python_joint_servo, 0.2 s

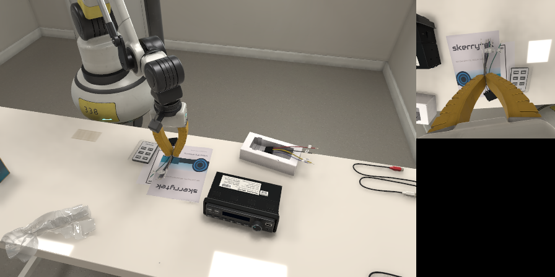R joints -47 32 146 0 90 40, 361 357 59, 0 0 -100, 12 -99 0, 0. Torso joints 149. Camera 953 597 694, -72 -17 -68, -22 98 0
arm.servo_j([-0.824, 0.551, 2.550, -0.002, 1.576, 0.705])
arm.gripper.move(0.000)
torso.move(0.149)

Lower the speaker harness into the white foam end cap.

arm.servo_j([-0.825, 0.522, 2.518, -0.002, 1.574, 0.705])
